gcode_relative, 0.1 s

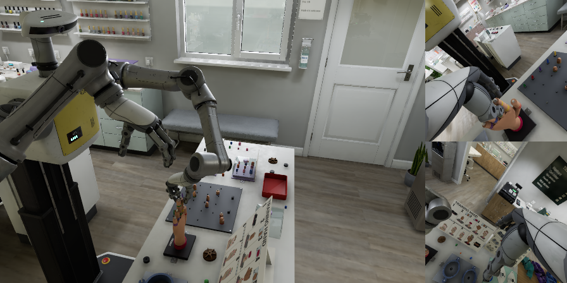R 515 -260 572, 0 0 -100, 100 0 0, 104, tips 9 -10 133, 25 112 135, 7 113 135, -11 113 131. L 495 4 211, 0 2 -100, 97 -24 0, 20, tips 15 -31 134, 25 -65 135, 7 -68 135, -11 -46 62. Base. Camera 811 -812 951, -20 85 -49, 97 24 1

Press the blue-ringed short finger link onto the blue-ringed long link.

T2 G91 G1 X-0.3 Y0.4 Z3.5 A0.0 B0.0 C0.0 S25.1
T2 M100 (thumb) 0.5 -1.8 0.0
T2 M100 (ring) 0.0 0.5 1.4
